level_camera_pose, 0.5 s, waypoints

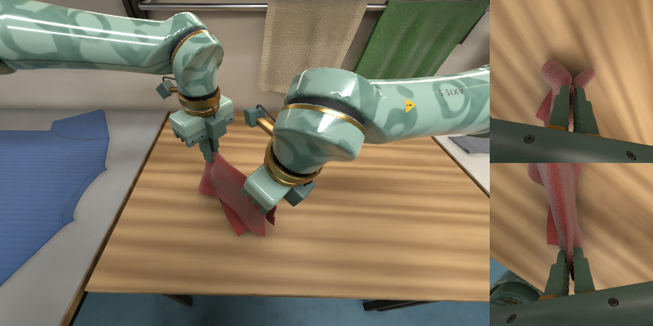R 34 307 191, -18 96 20, 69 -2 73, 8. L -76 308 302, 0 100 0, 69 0 72, 7. Base. Head 0 48. Camera 425, 0 74 67, 100 0 0
R508577298482596520569498573008 L481577325500600500569500572007 B500500500 E500500

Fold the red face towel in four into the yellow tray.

R512570298478596517542494590006 L477570315500600505544496590004
